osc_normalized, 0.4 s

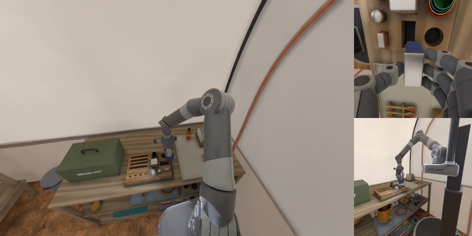R 554 50 164, -9 1 -100, 99 -11 -9, 30, tips 0 -26 175, 30 26 178, 0 26 178, -30 27 178. Base. Camera 22 134 960, 74 -21 -64, -27 -96 0

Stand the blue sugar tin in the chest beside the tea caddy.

[-0.055, 0.237, -0.116, 0.004, 0.042, -0.010, 0.80, 0.000, 0.000, 0.000, 0.000, 0.000, 0.000, 0.000, 0.000, 0.000, 0.000, 0.000, 0.000, 0.000, 0.000, 0.000]
